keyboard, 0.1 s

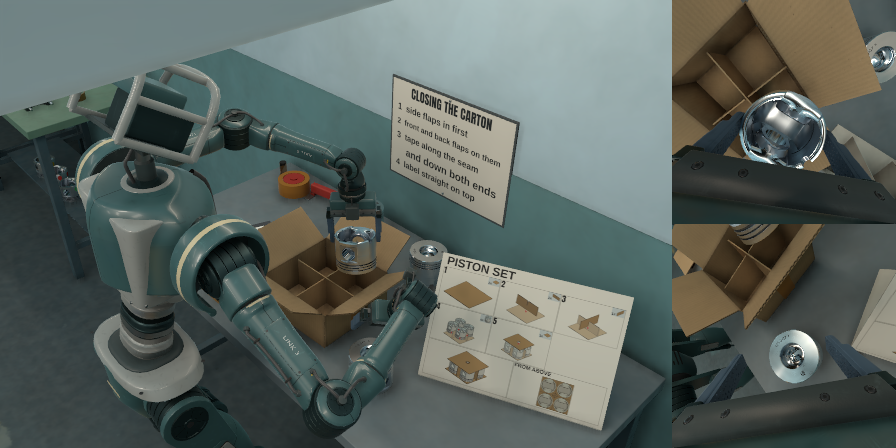R 80 1058 1141, -32 80 50, 95 28 16, 110. L 31 1002 1413, 5 100 -2, 100 -5 -8, 105. Base. Camera 1228, -1 56 83, 100 2 0

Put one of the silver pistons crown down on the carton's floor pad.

R> d1 f10 s8 k1 q1 l3 L> d1 f3 s1 q2 j1 x11
